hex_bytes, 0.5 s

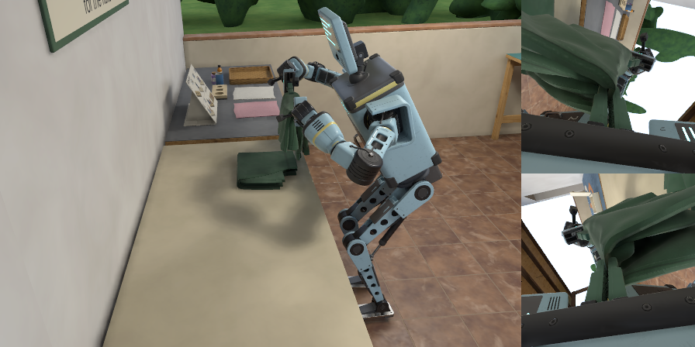R 118 624 2001, 5 27 -96, -1 96 27, 4. L 130 625 1773, -5 28 96, -2 -96 28, 4. Base. Camera 1764, -1 46 89, 100 3 0

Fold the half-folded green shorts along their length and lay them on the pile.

800800800800800800FFF800800800800800800FFF7F56717FE
